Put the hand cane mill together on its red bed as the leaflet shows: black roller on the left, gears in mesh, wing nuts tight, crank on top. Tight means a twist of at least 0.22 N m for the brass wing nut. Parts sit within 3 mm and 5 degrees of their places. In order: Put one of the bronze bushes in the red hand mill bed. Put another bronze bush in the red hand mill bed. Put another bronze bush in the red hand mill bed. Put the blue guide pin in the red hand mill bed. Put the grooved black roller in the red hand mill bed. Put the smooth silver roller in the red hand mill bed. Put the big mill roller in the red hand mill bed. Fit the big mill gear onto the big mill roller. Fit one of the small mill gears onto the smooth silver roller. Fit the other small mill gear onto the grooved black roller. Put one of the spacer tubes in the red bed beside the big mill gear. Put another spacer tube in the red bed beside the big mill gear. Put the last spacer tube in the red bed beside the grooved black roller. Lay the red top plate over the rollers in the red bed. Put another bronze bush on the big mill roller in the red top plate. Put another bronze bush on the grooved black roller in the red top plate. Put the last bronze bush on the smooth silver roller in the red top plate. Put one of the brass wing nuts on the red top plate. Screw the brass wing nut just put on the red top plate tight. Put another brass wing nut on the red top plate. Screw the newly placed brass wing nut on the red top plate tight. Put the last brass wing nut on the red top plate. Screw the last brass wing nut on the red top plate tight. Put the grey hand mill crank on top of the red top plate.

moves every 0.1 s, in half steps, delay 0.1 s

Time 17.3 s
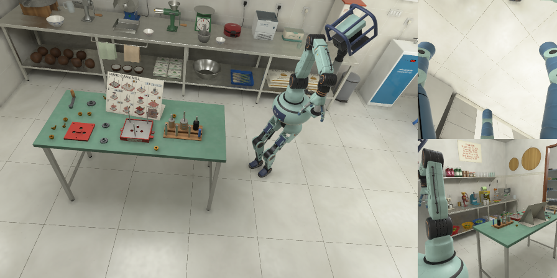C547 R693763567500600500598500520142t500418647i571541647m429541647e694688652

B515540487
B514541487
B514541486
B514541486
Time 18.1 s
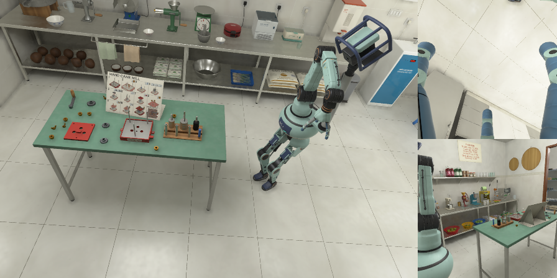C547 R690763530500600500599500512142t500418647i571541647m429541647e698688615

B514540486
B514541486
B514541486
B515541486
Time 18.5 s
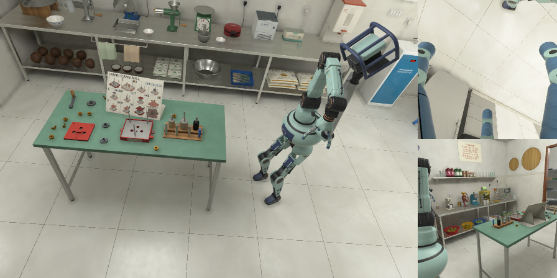C547 R687763512500600500600500508142t500418647i571541647m429541647e699688596

B515540486
B514540487
B514540487
B514539487
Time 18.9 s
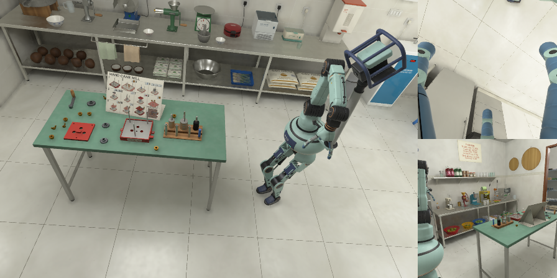C547 R683763494501600500600499503142t500418647i571541647m429541647e699688577

B514539486
B513539487
B513538487
B514538487
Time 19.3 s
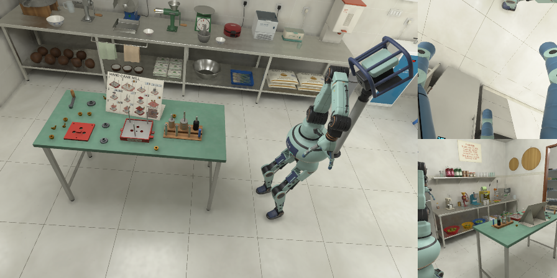C547 R679763476501600500600499499142t500418647i571541647m429541647e698688559

B514538487
B513537487
B513537487
B513537488
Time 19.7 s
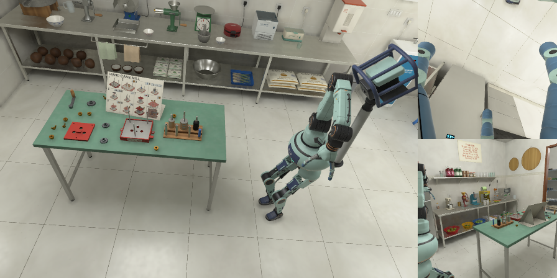C547 R674763460501600500600499495142t500418647i571541647m429541647e696688542

B513536488
B513536488
B512536488
B512535488
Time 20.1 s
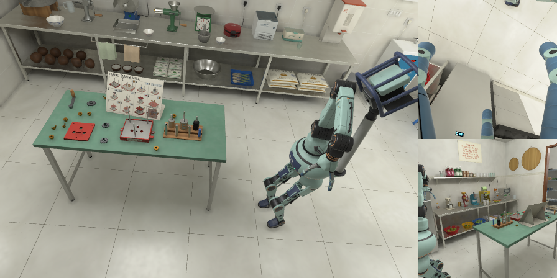C547 R669763444500600500600500491142t500418647i571541647m429541647e694688525

B512534488
B512533489
B512533489
B511532489
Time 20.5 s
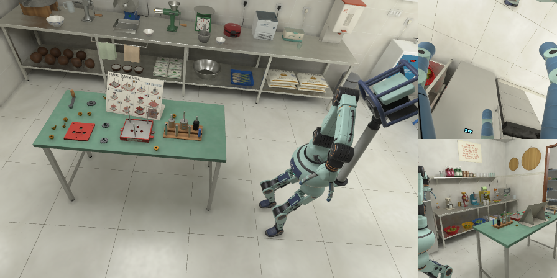C547 R663763429500600500599500488142t500418647i571541647m429541647e692688510

B511532489
B511531489
B511530490
B510529490
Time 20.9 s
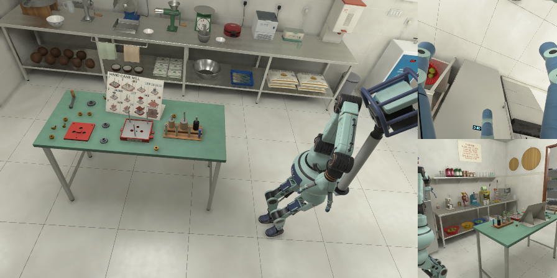C547 R658763416500600500599500484142t500418647i571541647m429541647e689688495

B510529490
B510529490
B510528491
B509526491
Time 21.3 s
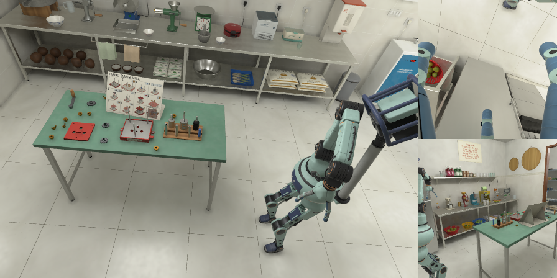C547 R652763404500600500598500481142t500418647i571541647m429541647e686688482

B509525491
B508524492
B508524492
B508524492
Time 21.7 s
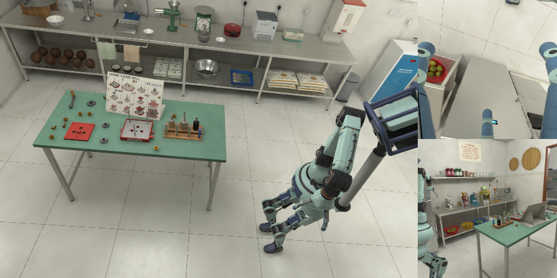C547 R647763393500600500598500479142t500418647i571541647m429541647e683688471

B508522492
B508521493
B507520493
B506520493
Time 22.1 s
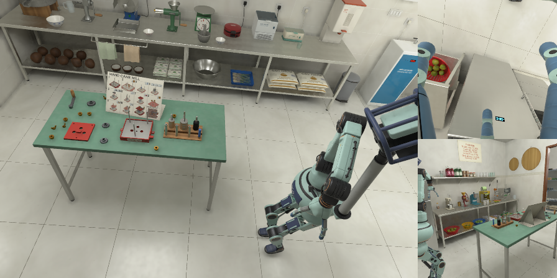C547 R642763384500600500597500476142t500418647i571541647m429541647e680688461

B506519494
B506518494
B506517494
B506515495
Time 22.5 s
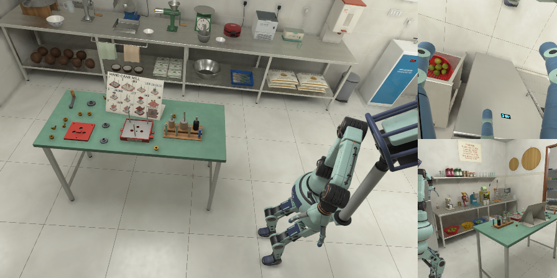C547 R639763377500600500597500474142t500418647i571541647m429541647e677688452

B505514495
B505514495
B505513496
B504512496
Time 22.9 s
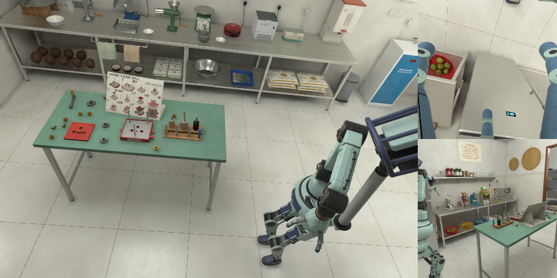C547 R635763371500600500596500473142t500418647i571541647m429541647e675688446

B503511496
B503510497
B503509497
B503508497
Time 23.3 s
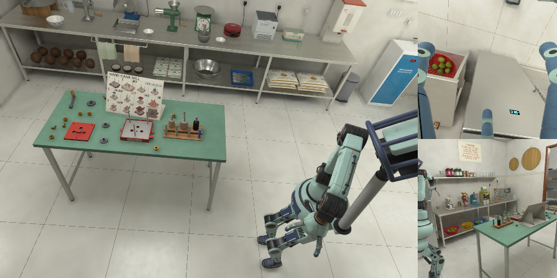C547 R633763367500600500596500472142t500418647i571541647m429541647e673688441

B502507498
B502505499
B502504499
B501503498
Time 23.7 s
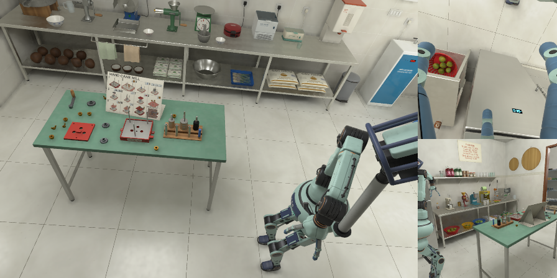C547 R631763364500600500596500471142t500418647i571541647m429541647e672688438

B501503499
hold
hold
hold
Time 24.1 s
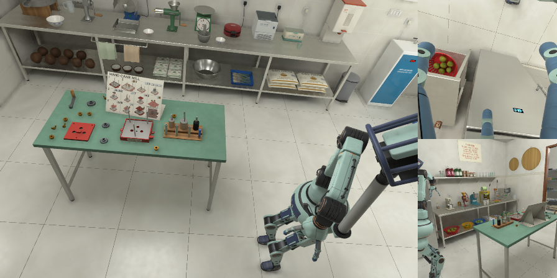C547 R630763363500600500596500471142t500418647i571541647m429541647e672688437

hold
hold
R500500500500514500500
R500500500500530500500
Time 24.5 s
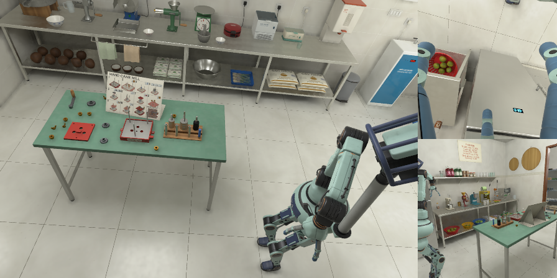C547 R630763363500600500596500471142t500418647i571541647m429541647e672688437

R500500500500546500500
R500500500500558500500
R500500500500564500500
R500500500500566500500
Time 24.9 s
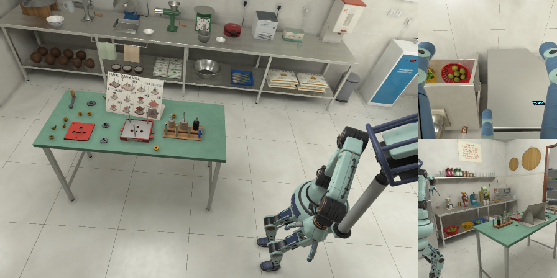C547 R630763363500600500581500441142t500418647i571541647m429541647e672688437

R500500500500568500500
R500500500500568500500
R500500500500568500500
R500500500500568500500
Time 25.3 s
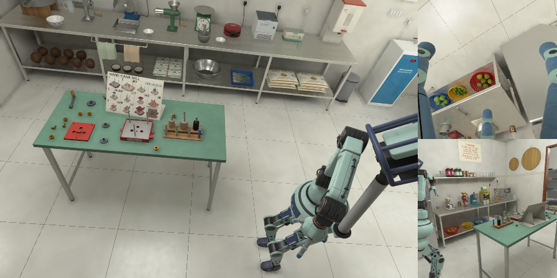C547 R630763363500600500541500409142t500418647i571541647m429541647e672688437

R500500500500568500500
R500500500500568500500
R500500500500568500500
R500500500500568500500
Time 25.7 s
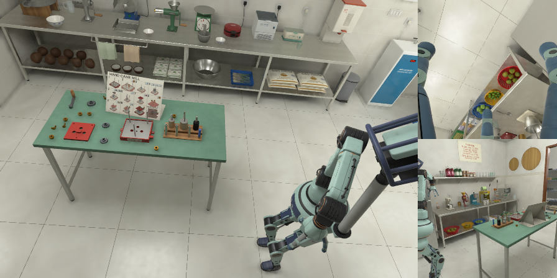C547 R630763363500600500490500400142t500418647i571541647m429541647e672688437

R500500500500562500500
R500500500500556500500
R500500500500542500500
R500500500500528500500
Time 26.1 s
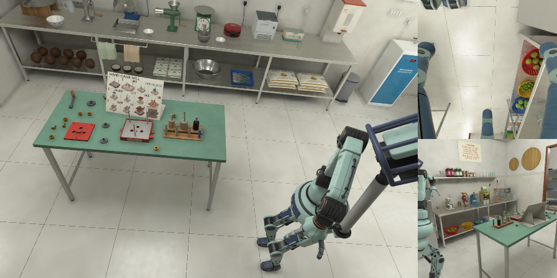C547 R630763363500600500445500417142t500418647i571541647m429541647e672688437

R500500500500514500500
hold
hold
hold
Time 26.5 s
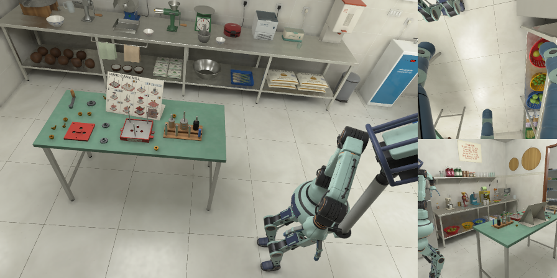C547 R630763363500600500434500425142t500418647i571541647m429541647e672688437

B501501499
B503503497
B505505494
B508507491
B510509489
